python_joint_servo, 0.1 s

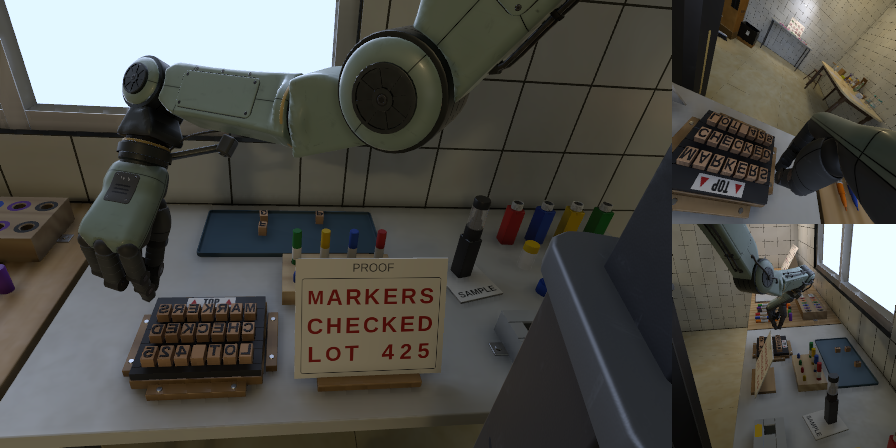R joints -73 28 57 35 -97 -107, 122 513 82, 0 0 -100, -100 -1 0, 0, tips 18 48 148, 23 63 150, 9 53 82, -13 50 73. Torso joints 767. Base. Camera -239 199 470, 83 14 -54, 22 -97 8
arm.servo_j([-1.273, 0.482, 1.002, 0.612, -1.685, -1.875])
arm.gripper.move(0.000)
arm.move_thumb(0.018, 0.048, 0.148)
arm.move_index(0.023, 0.063, 0.150)
arm.move_middle(0.009, 0.053, 0.082)
arm.move_ring(-0.013, 0.050, 0.073)
torso.move(0.767)
base.move(0.000, 0.000, 0.000)

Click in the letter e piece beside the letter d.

arm.servo_j([-1.275, 0.474, 1.012, 0.613, -1.685, -1.872])
arm.move_thumb(0.019, 0.052, 0.147)
arm.move_index(0.023, 0.060, 0.150)
arm.move_middle(0.009, 0.053, 0.083)
